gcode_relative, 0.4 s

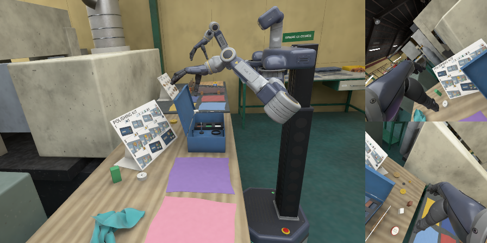R 482 -344 486, 0 0 -100, 100 0 0, 96, tips 15 -12 123, 21 106 124, 4 106 125, -13 107 122, -28 104 102. L 485 318 407, 50 4 -86, -86 5 -50, 96, tips 15 12 123, 21 -106 124, 4 -106 125, -13 -107 122, -28 -104 102. Base. Camera 310 1266 603, 19 -92 -35, -98 -18 -8

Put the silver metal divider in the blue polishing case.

T2 G91 G1 X-18.4 Y9.1 Z-26.9 A-2.4 B3.7 C1.4 S96.0
